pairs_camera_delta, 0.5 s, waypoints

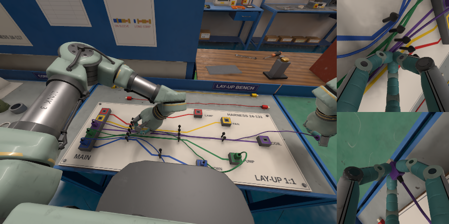R 578 96 485, 53 60 60, -84 33 42, 11, tips 0 -11 144, 15 5 145, -13 5 145. L -132 74 567, -64 46 62, -76 -48 -43, 0, tips 0 6 147, 5 -3 147, -6 -3 147. Base. Camera 1340, 0 -66 -75

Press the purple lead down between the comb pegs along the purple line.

R: position x=-47 y=+1 z=-16 rotation rx=-14.9 ry=-31.4 rz=-6.6 grip=-11 thumb thumb_x=+0 thumb_y=+0 thumb_z=+0 index index_x=-19 index_y=-3 index_z=-10 middle middle_x=+19 middle_y=-4 middle_z=-10 | L: position x=-77 y=-42 z=-38 rotation rx=+0.0 ry=-0.1 rz=+0.0 thumb thumb_x=+0 thumb_y=-8 thumb_z=-4 index index_x=-11 index_y=+6 index_z=-7 middle middle_x=+10 middle_y=+6 middle_z=-6 | base forward=+0 left=+0 turn_left=+0.0
